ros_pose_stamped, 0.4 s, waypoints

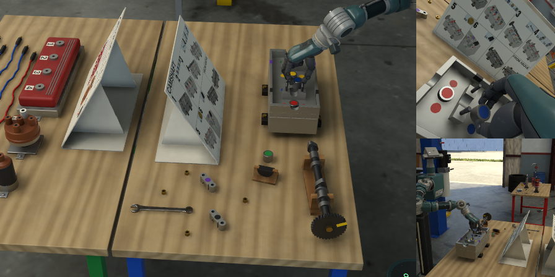R 571 -274 147, 0 0 -100, 100 0 0, 23, tips 15 28 124, 24 66 125, 6 66 125, -10 43 56, -22 42 51. Base. Camera 743 1415 1308, 5 -77 -64, -100 -6 0
pose: {position: {x: 0.5706, y: -0.2738, z: 0.1475}, orientation: {x: -0.708, y: -0.706, z: 0.000, w: 0.000}}
gripper: {position: 0.0229}
thumb: {thumb_x: 0.0151, thumb_y: 0.0285, thumb_z: 0.1238}
index: {index_x: 0.0236, index_y: 0.0664, index_z: 0.1252}
middle: {middle_x: 0.0064, middle_y: 0.0664, middle_z: 0.1248}
ring: {ring_x: -0.0098, ring_y: 0.0432, ring_z: 0.0561}
little: {little_x: -0.0220, little_y: 0.0420, little_z: 0.0509}
base: {forward: 0.0000, left: 0.0000, turn_left: 0.000}

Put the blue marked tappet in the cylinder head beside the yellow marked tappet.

pose: {position: {x: 0.5735, y: -0.2754, z: 0.1454}, orientation: {x: -0.708, y: -0.706, z: 0.000, w: 0.014}}
gripper: {position: 0.0082}
thumb: {thumb_x: 0.0161, thumb_y: 0.0435, thumb_z: 0.1198}
index: {index_x: 0.0225, index_y: 0.0583, index_z: 0.1233}
middle: {middle_x: 0.0062, middle_y: 0.0597, middle_z: 0.1224}
ring: {ring_x: -0.0100, ring_y: 0.0426, ring_z: 0.0560}
little: {little_x: -0.0213, little_y: 0.0412, little_z: 0.0516}
base: {forward: 0.0010, left: -0.0006, turn_left: 0.001}
